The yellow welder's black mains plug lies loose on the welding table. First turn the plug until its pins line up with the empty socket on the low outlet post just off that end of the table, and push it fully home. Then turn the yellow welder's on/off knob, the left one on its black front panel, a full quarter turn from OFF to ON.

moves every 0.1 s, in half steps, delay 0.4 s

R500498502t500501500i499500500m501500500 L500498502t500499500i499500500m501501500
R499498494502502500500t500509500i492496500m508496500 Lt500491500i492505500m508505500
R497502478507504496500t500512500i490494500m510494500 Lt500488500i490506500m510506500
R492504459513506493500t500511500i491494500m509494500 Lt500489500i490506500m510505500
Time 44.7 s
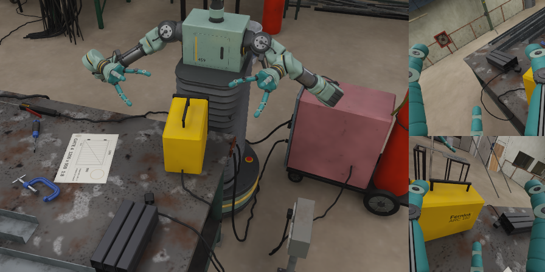C542 R429737594578510438437518424142t500418647i571541647m429541647e382777684 L541719554436507423423490563142t500582647i571459647m429459647e632757612

R489510439520510487500t500508499i491495499m509495499 Lt500492500i491505500m509505500
R488514423523512486500t500506500i491495500m509495500 Lt500494500i490506500m510505500
R491518412529514485500t500505500i491495500m509495500 Lt500495500i490506500m510506500
R496522406532514486500t500506500i490494500m510494500 Lt500495500i490505500m509506500
R500526405534514486500t500507500i490494500m510494500 Lt500493500i490506500m510506500
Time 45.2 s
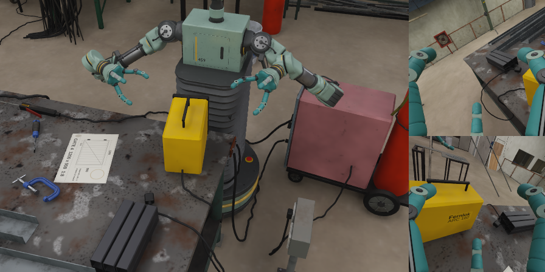C542 R429738590577511437436522426122t500431647i560535647m440535647e382777680 L541719554436507423423490563123t500569647i560465647m440465647e632757612

R506530406534514488500t500508500i490494500m510494500 Lt500492500i490506500m510506500
R511532407535514490500t500508500i490494500m510494500 Lt500492500i490506500m510506500
R517536409533514492500t500508500i490494500m510494500 Lt500492500i490506500m510506500
R522538410534512494500t500508500i496497500m504497500e530486421 Lt500491500i496502500m504502500
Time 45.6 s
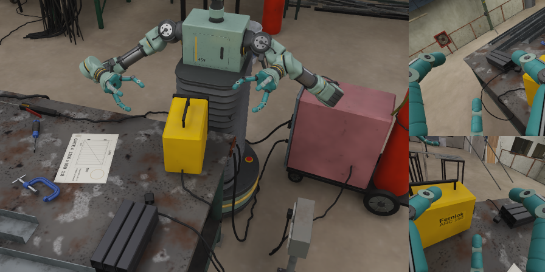C542 R427741578574514434434536434103t500437647i550529647m450529647e382775673 L541719554437507423423490563103t500563647i550471647m450471647e632757612

R527542413534512494500t500508500i496498500m504498500 Lt500491500i496502500m504502500
R529546417534512496500t500511500 Lt500489500
R532548420535514500500t500512498i483490495m517490495 Lt500495499i490506498m510506498
R535552424533514502500t500503500i498499500m501499500 Lt500481495i473515490m527515490
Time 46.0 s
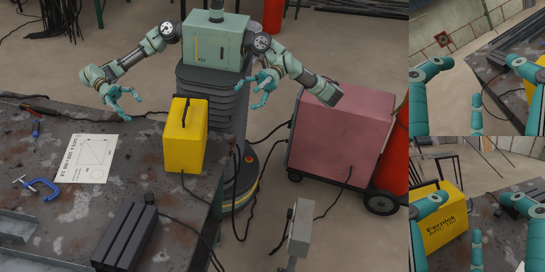C542 R428746563570522432433551446078t500447647i538522647m462522647e385772662 L541719554436507423423490563078t500553647i538478647m462478647e632757612

R536554426534514504500t500508499i492496498m508496498 Lt500493498i494504498m507504498
R539556429534514504500t500499501i507504502m493504502 Lt500501501i509495502m492495502
R539560431533514509500 Li516491505
R539562433533516511500
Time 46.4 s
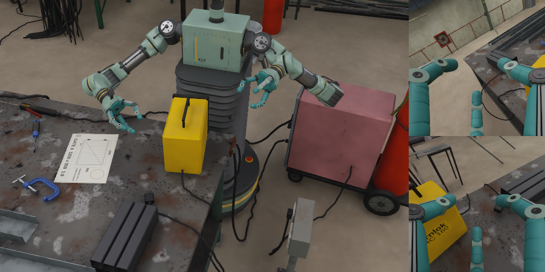C542 R432754549567532433432562461060t500460646i532518646m468518646e390770650 L541719554437507423423490563063t500542647i533481647m467481647e632757612

R538564435532518515500t500499500
R537566438531520517500
R535568440532520521500
R531572441530522524500
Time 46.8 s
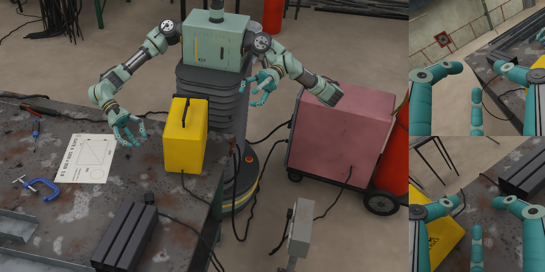C542 R438764538562546436428566478057t500462647i531518646m469518646e396766639 L541719554437507423423490563055t500538646i530483646m470483646e632757612

R526568444529526528500
R518564448526526531500
R510550456520526530500
R504538466515522527500
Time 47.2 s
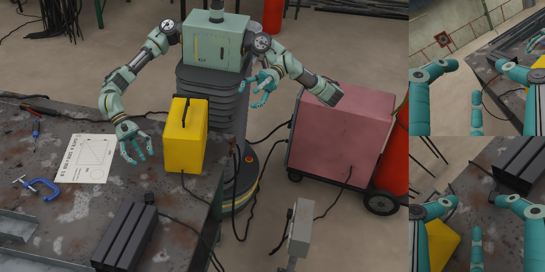C542 R443775527551561440422562496062t500461647i533519647m466519647e404761629 L541719554437507423423490563062t500539647i534481647m467481647e632757612

R498526476509520522500
R498518482508514517500
R498510490505510511500
hold
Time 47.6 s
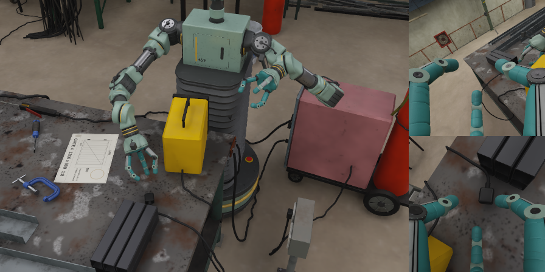C542 R447786519533576445414549516062t500461647i533519647m466519647e414755619 L541719554437507423423489563062t500539647i534481647m467481647e632757612

hold
R499498502
hold
hold
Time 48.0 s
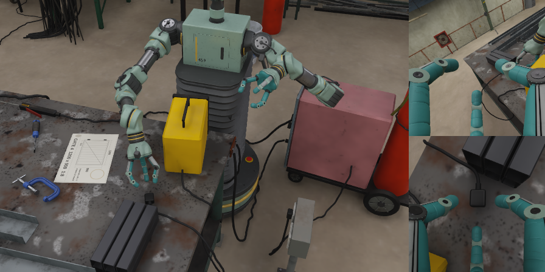C542 R446790515520582447411539526062t500461647i533519647m466519647e420752615 L541719554436507423423490563062t500539647i534481647m467481647e632757612

hold
hold
R499496504 L499494504
R499496506 L498494507
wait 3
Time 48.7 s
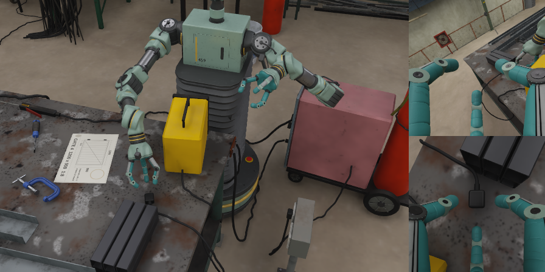C542 R446791514519582447411537527062t500461647i533519647m466519647e421752615 L541719554436507423423489563062t500539647i534481647m467481647e632757612

hold
R500504500
R501514498500500498500
R504528493
R505538488499500496500
R507542486
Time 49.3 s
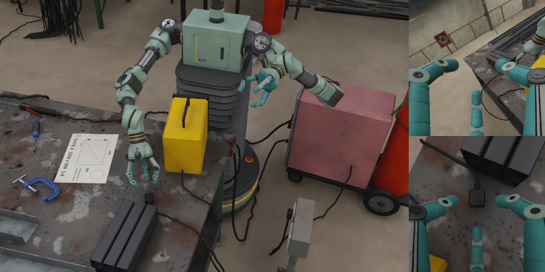C542 R446791515519582447411537527062t500461647i533519647m466519647e420752615 L541719554436507423423489563062t500539647i534481647m467481647e632757612

R508544484499500496500
R508540482
R508534484i499500500m501500500
R507526486t500506499i492496498m508496498
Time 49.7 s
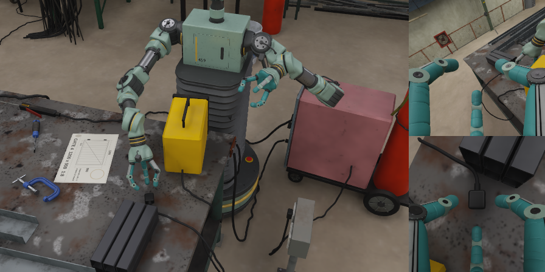C542 R447794514519582447411538527062t500461647i533519647m466519647e422753614 L541719554436507423423489563062t500539647i534481647m467481647e632757612

R506518490t500503500i498499500m502499500
Rt500508498i490494497m510494497
Rt500499501i502501501m498501501
hold
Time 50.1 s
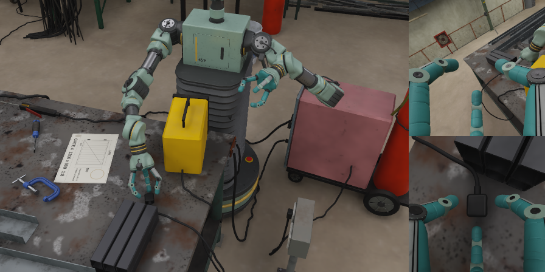C542 R448802510521582446412540527061t500461647i533519647m467519647e430755612 L541719554436507423423489563062t500539647i534481647m467481647e632757612

Rt500502501i499499501m501499501
Rt500505500
Rt500506500
Rt500505500i496498500m504498500
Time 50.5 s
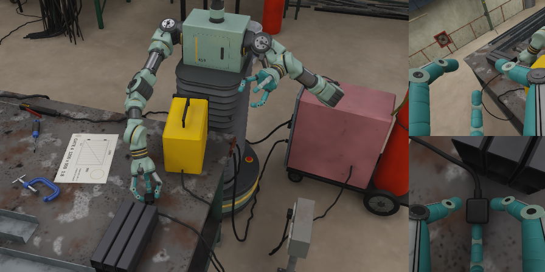C542 R449804509521582446412540527047t500467646i526515645m474515645e432755611 L541719554436507423423489563062t500539647i534481647m467481647e632757612

Rt500505500i496498500m504498500
Rt500505500i496498500m504498500
Rt500501500i501500500m504498500
Rt500516493i480488490m519489490
